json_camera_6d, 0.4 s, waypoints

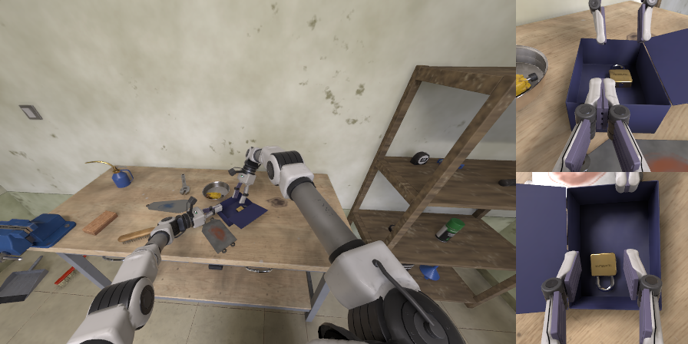R -92 125 830, -35 93 14, -66 -35 66, 44. L -184 169 807, 75 -22 63, 65 43 -62, 0. Camera 675, 0 -82 -58
{"right": {"position": [-0.092, 0.125, 0.830], "rotation": [-0.660, -0.141, -0.738, -0.664, -0.350, 0.661], "gripper": 0.044}, "left": {"position": [-0.184, 0.169, 0.807], "rotation": [0.134, -0.873, -0.468, 0.652, 0.434, -0.622], "gripper": 0.000}}

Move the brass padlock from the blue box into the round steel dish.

{"right": {"position": [-0.089, 0.181, 0.866], "rotation": [-0.627, -0.117, -0.770, -0.704, -0.337, 0.625], "gripper": 0.044}, "left": {"position": [-0.184, 0.172, 0.808], "rotation": [0.137, -0.876, -0.462, 0.652, 0.431, -0.624], "gripper": 0.000}}
